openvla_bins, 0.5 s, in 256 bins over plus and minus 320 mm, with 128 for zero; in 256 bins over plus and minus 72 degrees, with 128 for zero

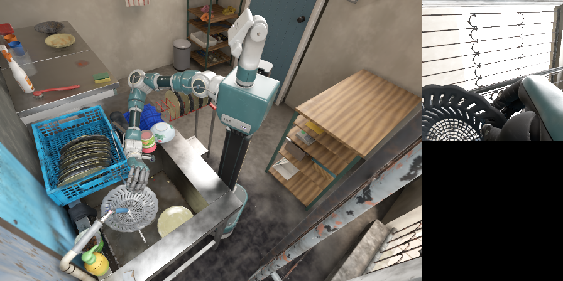R -291 195 860, -12 92 -38, 73 -17 -66, 0, tips 16 43 123, 22 58 124, 5 51 126, -12 49 122, -28 52 110. Base. Camera 1251, 9 -66 -75

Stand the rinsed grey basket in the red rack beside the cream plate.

133 127 128 130 141 123 1 128 128 128 128 128 128 128 128 128 128 128 128 128 128 128 128 128 128
